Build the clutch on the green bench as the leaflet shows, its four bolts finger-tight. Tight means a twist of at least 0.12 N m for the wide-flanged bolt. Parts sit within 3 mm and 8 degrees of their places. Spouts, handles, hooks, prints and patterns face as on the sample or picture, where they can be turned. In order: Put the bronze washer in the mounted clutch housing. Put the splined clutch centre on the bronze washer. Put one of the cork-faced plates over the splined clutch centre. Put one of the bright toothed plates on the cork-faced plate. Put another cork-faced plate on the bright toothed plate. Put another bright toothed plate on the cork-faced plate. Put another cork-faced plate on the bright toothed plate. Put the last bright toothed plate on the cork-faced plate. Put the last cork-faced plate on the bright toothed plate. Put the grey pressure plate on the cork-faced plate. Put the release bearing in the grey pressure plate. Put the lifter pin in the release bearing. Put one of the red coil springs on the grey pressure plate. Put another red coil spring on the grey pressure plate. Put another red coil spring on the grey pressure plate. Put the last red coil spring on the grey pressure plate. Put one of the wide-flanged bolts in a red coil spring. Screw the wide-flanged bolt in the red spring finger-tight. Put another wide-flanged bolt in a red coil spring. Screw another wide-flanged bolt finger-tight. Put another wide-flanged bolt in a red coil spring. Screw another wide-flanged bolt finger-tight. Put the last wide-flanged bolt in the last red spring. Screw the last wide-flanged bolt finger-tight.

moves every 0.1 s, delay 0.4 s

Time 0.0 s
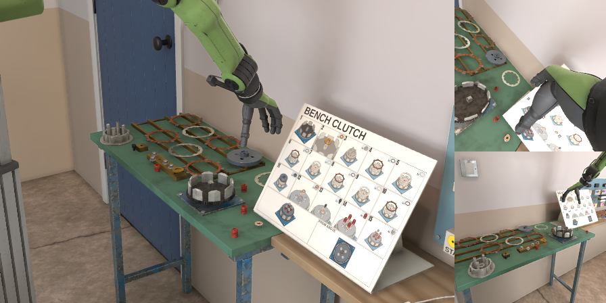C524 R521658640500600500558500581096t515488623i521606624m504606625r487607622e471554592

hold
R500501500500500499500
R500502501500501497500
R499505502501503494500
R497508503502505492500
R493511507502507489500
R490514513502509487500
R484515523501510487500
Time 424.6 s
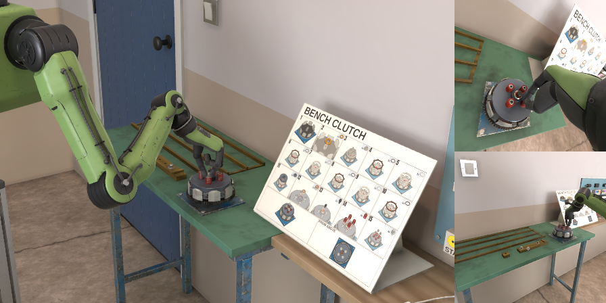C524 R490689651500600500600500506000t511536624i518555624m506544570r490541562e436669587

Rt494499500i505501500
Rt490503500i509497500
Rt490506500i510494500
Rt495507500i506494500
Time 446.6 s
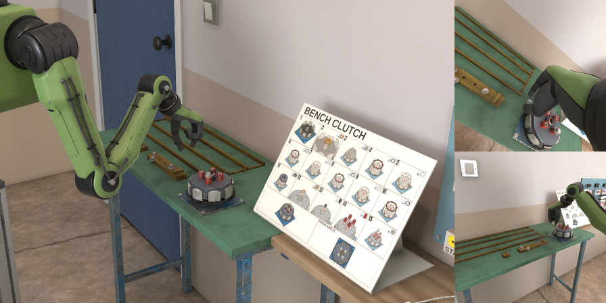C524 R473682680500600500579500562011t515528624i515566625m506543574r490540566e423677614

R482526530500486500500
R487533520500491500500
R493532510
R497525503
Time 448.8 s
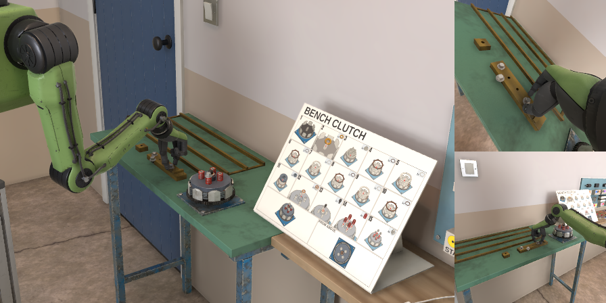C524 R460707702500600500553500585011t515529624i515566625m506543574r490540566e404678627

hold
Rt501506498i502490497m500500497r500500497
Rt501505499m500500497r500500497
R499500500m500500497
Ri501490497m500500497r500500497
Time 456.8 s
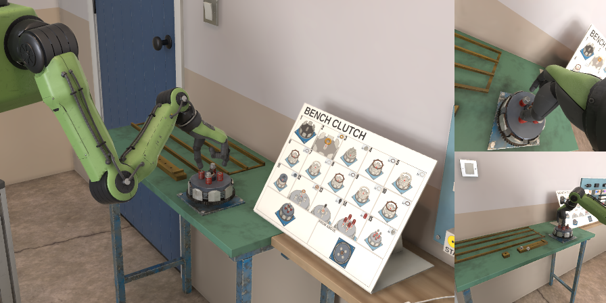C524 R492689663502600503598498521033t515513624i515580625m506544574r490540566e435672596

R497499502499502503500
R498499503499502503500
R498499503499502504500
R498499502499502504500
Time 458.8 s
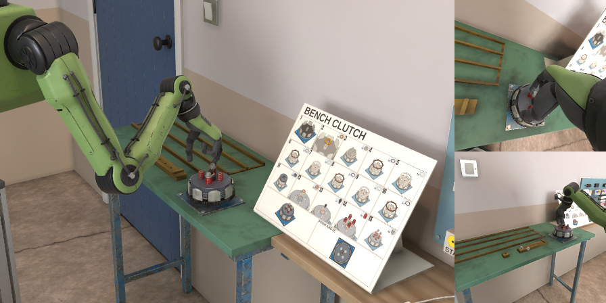C524 R485687665483599499598517509034t515513624i516582625m506543574r490540566e437673609

R507500510500496500500i500499500
R501500518500488500500
R493500514500487500500
R488499506500491500500i500501500
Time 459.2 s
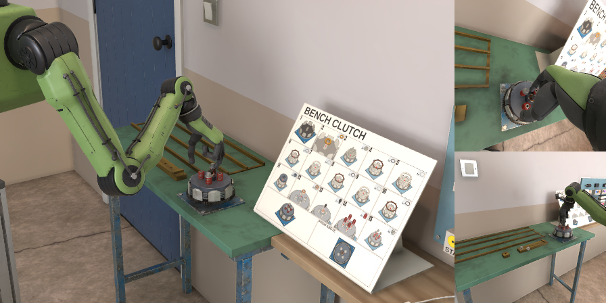C524 R487687661483598501598517496034t515513624i515580625m506543574r490540566e438672606

R491500497500498500500
R499501491500506500500
R503501487500511500500
R503501484500512500500i499500500
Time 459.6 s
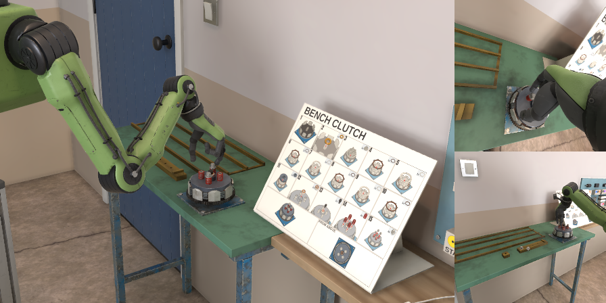C524 R487687666483598498598517509033t515513624i515580625m506543574r490540566e438672610

R505502488499509501500i498498500
R509500498i499496500
R507499510500496500500
R500499518500489500500
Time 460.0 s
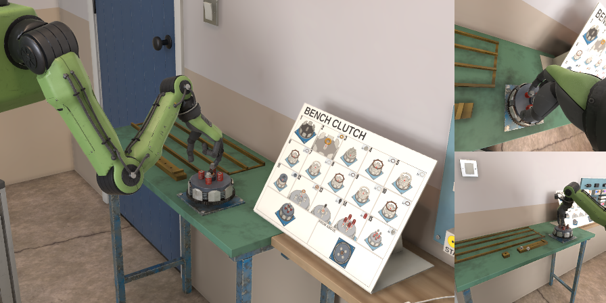C524 R486687663483599500599517501035t515513624i516583626m506543574r490540566e438672608

R493500514500487500500
R488500505500491500500
R491500496500498500500
R498500491500506500500
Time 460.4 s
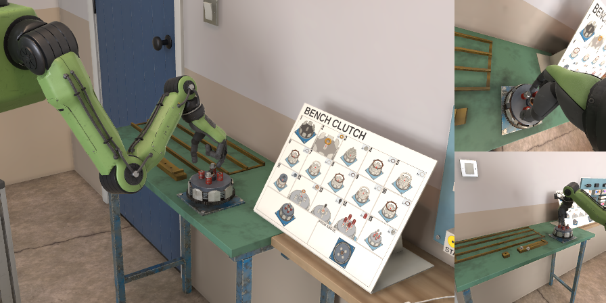C524 R489687664483598500598517500034t515513624i515580625m506543574r490540566e439672608

R503501487500511500500i500499500
R503501484500512500500i499497500
R505500489499509500500i499496500
R508500499i499495500
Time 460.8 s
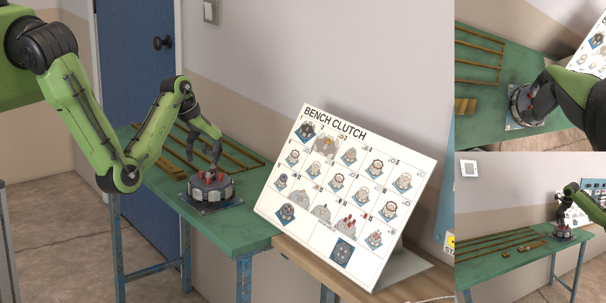C524 R485687665483599499598517509035t515513624i516582626m506543574r490540566e437673609

R507500510500496500500i500499500
R501500517500489500500
R493500514500488500500
R487499506500491500500i500501500
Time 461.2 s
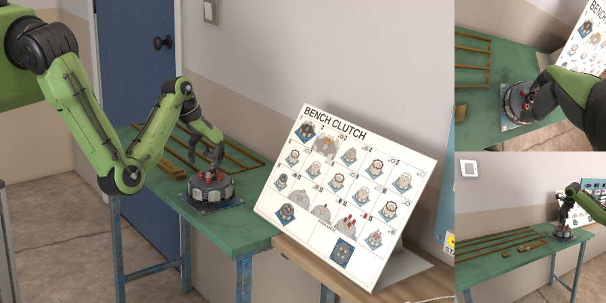C524 R487687661483599501598517496034t515513624i515580626m506543574r490540566e438672606

R491499497500498500500
R499500490500506500500
R504501487500510500500
R503502484500512500500
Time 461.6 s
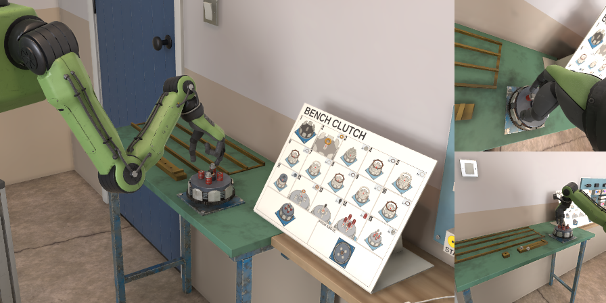C524 R487687666483598499598517509033t515513624i515580626m506543574r490540566e438672610

R505502488499509501500i498498499
R508500498
R507499510500496500500i500499500
R500500518500489500500
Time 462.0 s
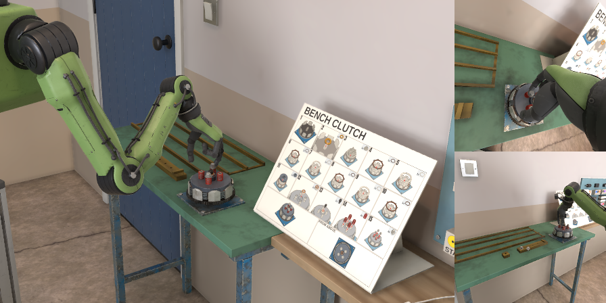C524 R486687663483599500599517502035t515513624i516583626m506543574r490540566e438672608

R493500514500488500500
R488499506500491500500
R491499497500498500500
R499500491500506500500
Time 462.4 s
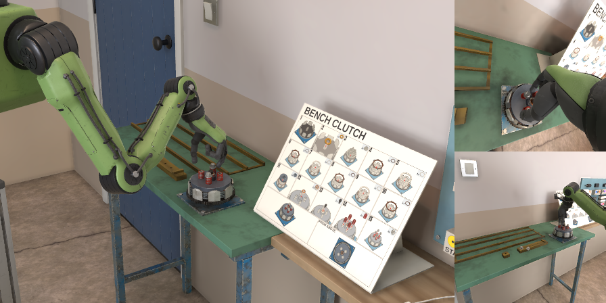C524 R489687664483599500599517500034t515513624i515580625m506543574r490540566e439672608

R503501487500510500500
R503501484500512500500
R505502488499509501500
R508501497
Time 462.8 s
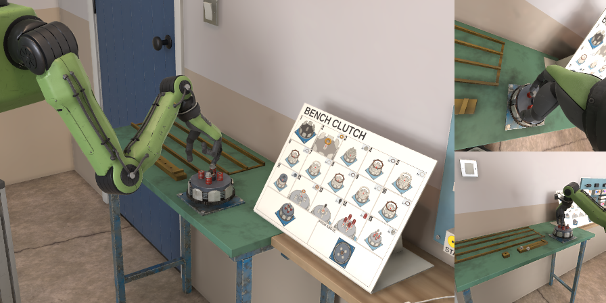C524 R485687665483598499598517509034t515513624i516580626m506543574r490540566e437673609

R508500504500502500500
R505499503
hold
hold
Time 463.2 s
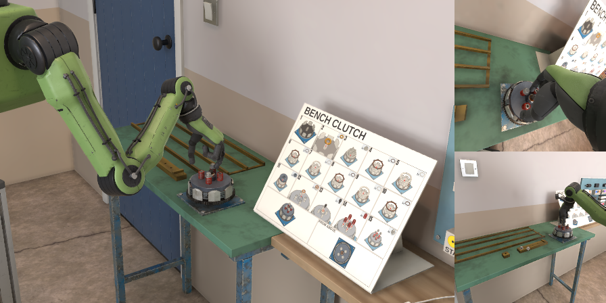C524 R487687661482598501598518496034t515513624i515580625m506543574r490540566e438672606

hold
hold
R497500509500493500500
R494500516500486500500
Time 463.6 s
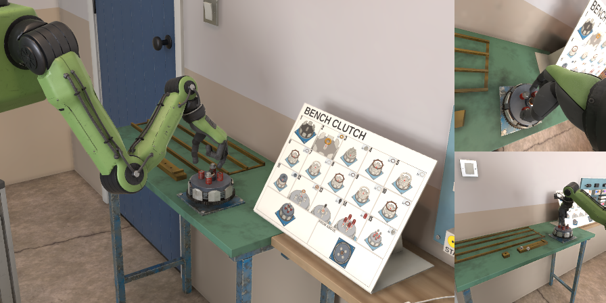C524 R489687662483598501598517495034t515513624i515580625m506543574r490540566e440671607

R490500513500487500500
R488500504500492500500
R494500495500501500500
R501500489500508500500
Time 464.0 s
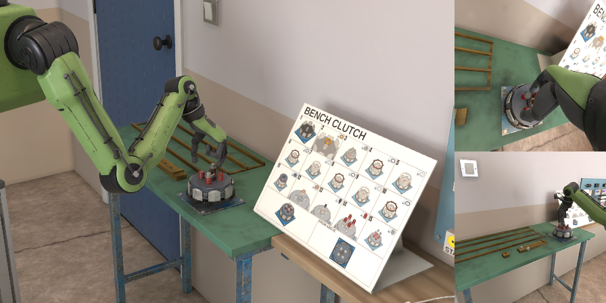C524 R488687664483598500598517502034t515513624i515580625m506543574r490540566e439672608

R504501486500511500500
R504502485499511501500
R506502491499508501500
R508500501500503500500i499497500
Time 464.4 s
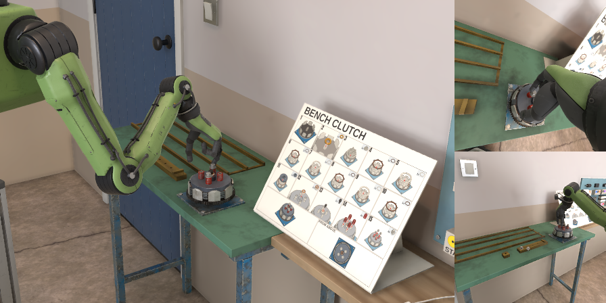C524 R485687665483599499598517508034t515513624i516580626m506543574r490540566e437673609

R505499512500494500500i500499500
R498499518500487500500
R491500512500488500500i500501500
R488500503500493500500
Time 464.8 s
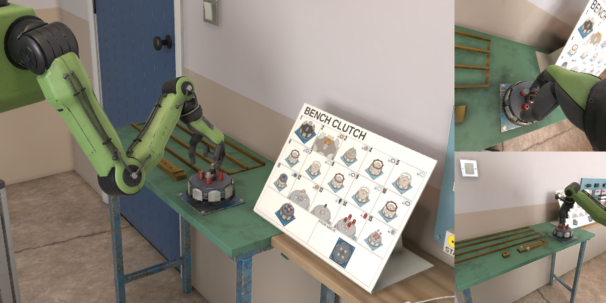C524 R488687661483598501598518496034t515513624i515580625m506543574r490540566e439672606

R493500494500501500500
R500500490500508500500
R504501486500511500500
R504501485500511500500i499498500
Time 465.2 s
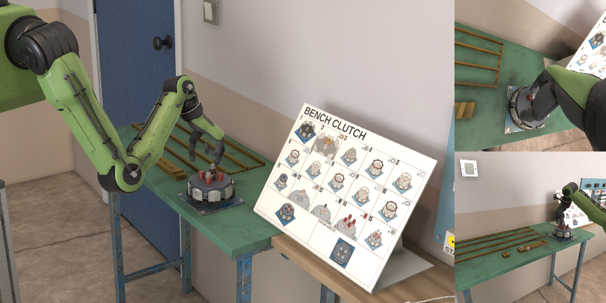C524 R486687666483598498598517510034t515513624i515580625m506543574r490540566e438672610

R506501491500508500500
R508500502500502500500
R505500513499494500500
R498500518500488500500
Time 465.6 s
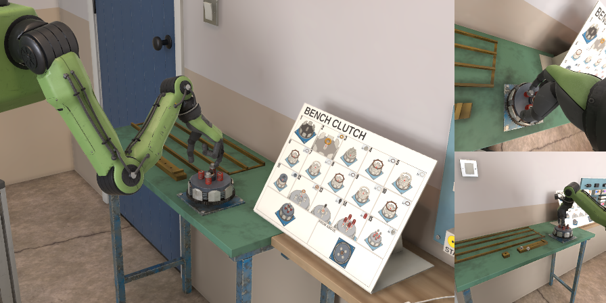C524 R486687663483599500599517500035t515513624i516584626m506543574r490540566e438672607

R491500512500488500500
R488499503500493500500
R493499494500501500500
R501500489500507500500
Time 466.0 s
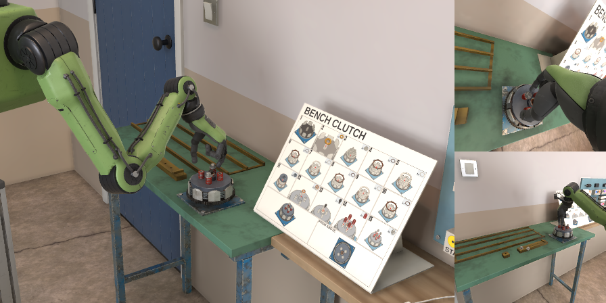C524 R488687664483598500598517502034t515513624i515580626m506543574r490540566e439672608

R504501486500511500500
R504502485499512501500
R506502491499508501500i498498499
R508500501500502500500i498497499
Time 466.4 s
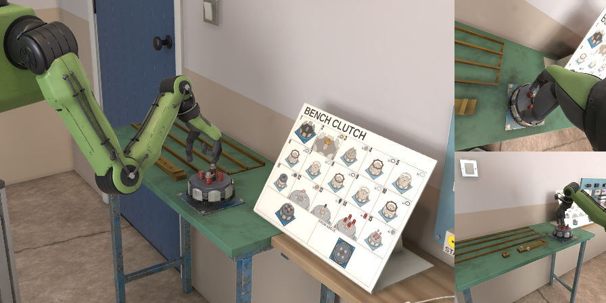C524 R485687665483599499598517508034t515513624i516580626m506543574r490540566e437673609

R505499512500494500500i499500500
R498499518500488500500
R491500512500488500500i501500500
R488500503500492500500i501500500
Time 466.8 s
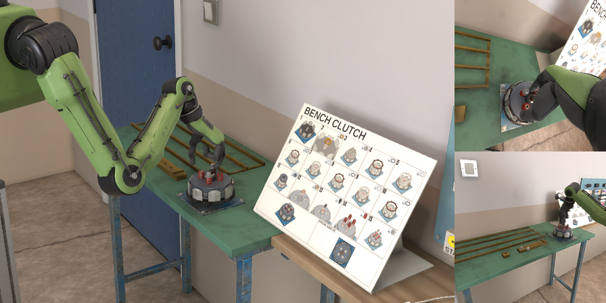C524 R488687661483598501598518496033t515513624i515580625m506543574r490540566e439672606

R493500494500500500500
R501500490500508500500
R504501487500512500500
R504501485500512500500
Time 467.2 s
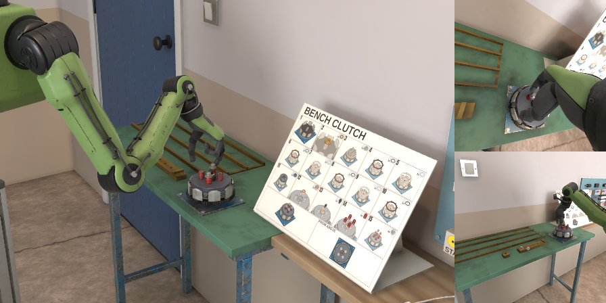C524 R486687666483598498598517510034t515513624i515580625m506543574r490540566e438672610

R506502490i498498500
R508500501i498497500
R505499512499494500500i500499500
R498499518499488500500
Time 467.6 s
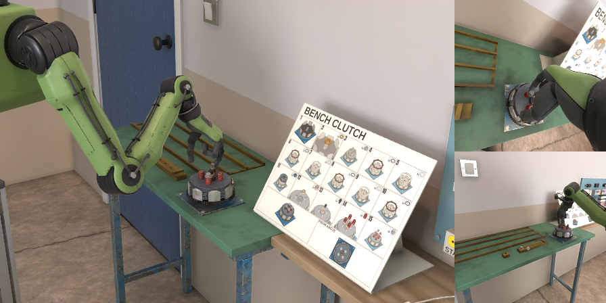C524 R486687663483599501599517500035t515513624i517583625m506543574r490540566e438672607

R491500512500488500500
R488500503500493500500
R493500494500501500500
R501500490500507500500
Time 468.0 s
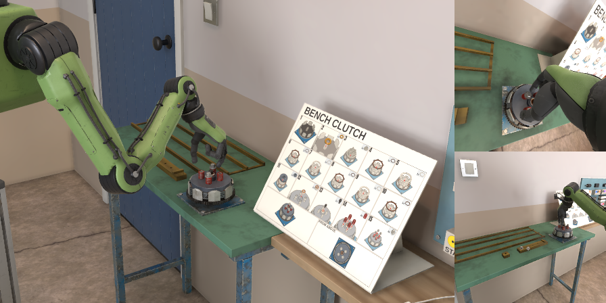C524 R488687664483599500598517502034t515513624i515580625m506543574r490540566e439672608

R504501487500511500500i499500500
R504501485500512500500
R506502490499508501500
R508500501499502500500
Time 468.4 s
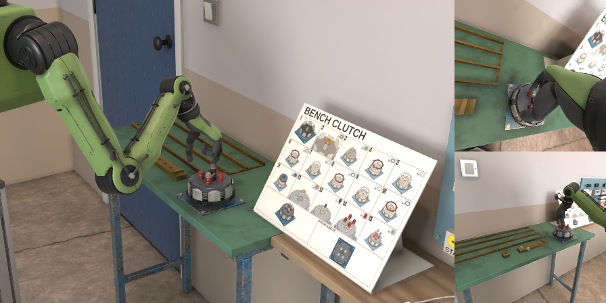C524 R485687665483599499598517508033t515513624i516580625m506543574r490540566e437673609

R505500512500494500500
R498500518500488500500
R491500512500488500500
R488499503500492500500
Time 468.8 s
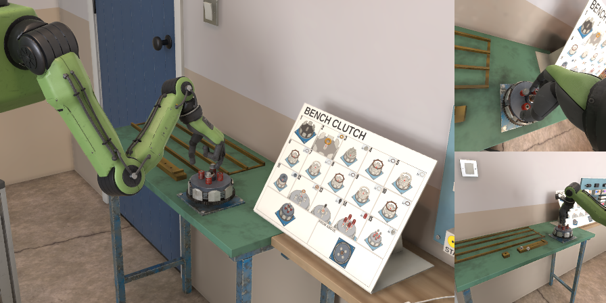C524 R488687661483598501598517496034t515513624i515580625m506543574r490540566e438672606

R493500494500501500500
R501500489500508500500
R504501486500511500500
R504501485499511501500
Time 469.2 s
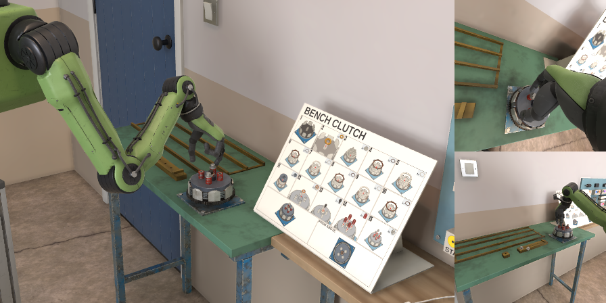C524 R486687666483599498598517510034t515513624i515580625m506543574r490540566e438672610

R506501491499508501500
R508500501500503500500
R505500512500494500500
R498500518500487500500
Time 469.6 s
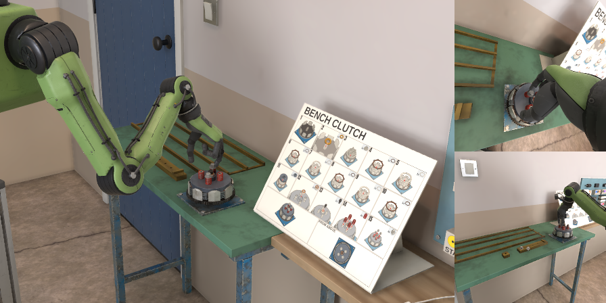C524 R486687663483599500599517501035t515513624i516583626m506543574r490540566e438672607

R491500512500488500500
R488499503500493500500
R493500495500501500500
R500500491500507500500
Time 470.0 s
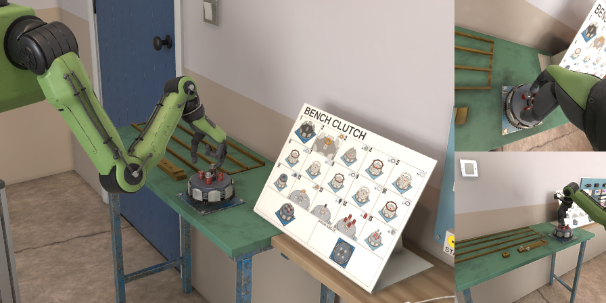C524 R488687664482598499598518502034t515513624i515580625m506543574r490540566e439672608

R503501492500506500500
hold
hold
hold
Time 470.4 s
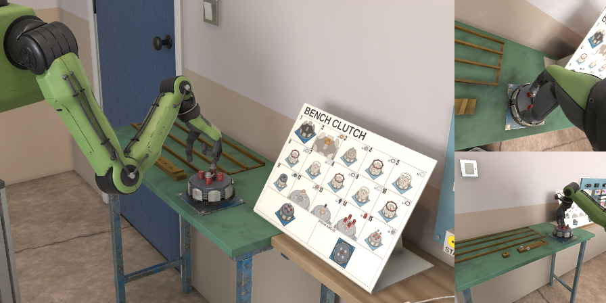C524 R485687665483598499598517508034t515513624i516580626m506543574r490540566e437673609

Ri498498500
R500501497500502500500
R500500491500506500500
R502500488499509501500i498496500
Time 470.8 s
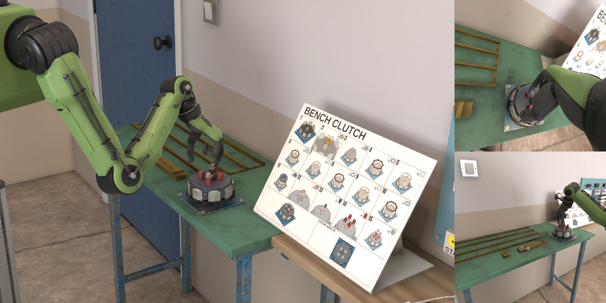C524 R486687664483599500598517505035t515513624i516582626m506543574r490540566e437672608

R506501494499507501500i499494499
R509500504500502500500i500498500
R504500513500493500500i501501500
R497500517500487500500
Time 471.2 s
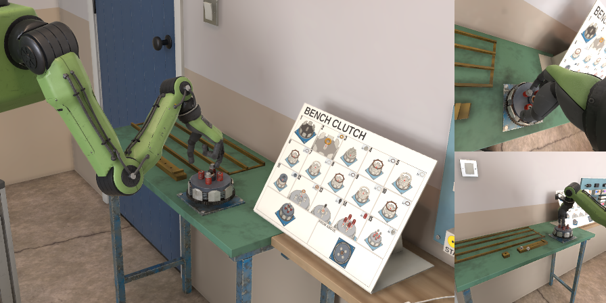C524 R486687662483599500599517500035t515513624i514582626m506543574r490540566e438672606

R490500511500488500500
R488499503
R494499494500502500500
R501500489500508500500
